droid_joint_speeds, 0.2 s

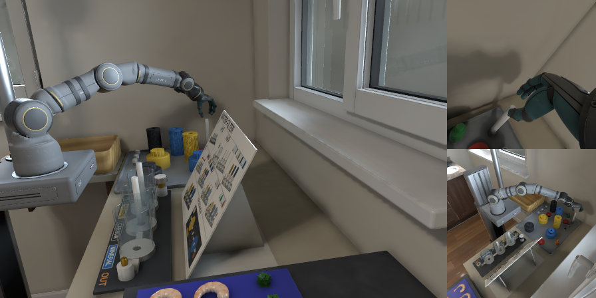R joints -39 64 -11 41 33 29 -9, 604 441 169, 1 31 -95, 85 49 17, 32, tips 12 17 105, 18 62 105, 4 62 105. Torso joints 562. Base. Camera 484 -1009 449, 12 95 -29, 99 -14 -5

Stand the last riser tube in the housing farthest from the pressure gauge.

[0.01, 0.03, 0.03, 0.02, 0.01, -0.04, -0.04, 0.60, 0.000, 0.000, 0.000, 0.000, 0.000, 0.000, 0.000, 0.000, 0.000, 0.000, 0.000, 0.000, 0.00]
